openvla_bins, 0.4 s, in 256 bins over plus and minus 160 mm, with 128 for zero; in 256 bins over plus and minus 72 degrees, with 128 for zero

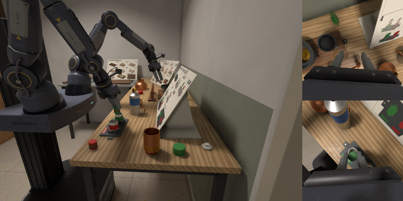R -167 27 713, 27 78 57, 75 20 -63, 28. L 62 -154 1071, 36 93 9, -48 26 -84, 53. Base. Camera 337, 0 -95 -30

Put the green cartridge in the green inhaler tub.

130 128 130 128 128 128 1 128 128 128 128 128 128 123 128 128 128
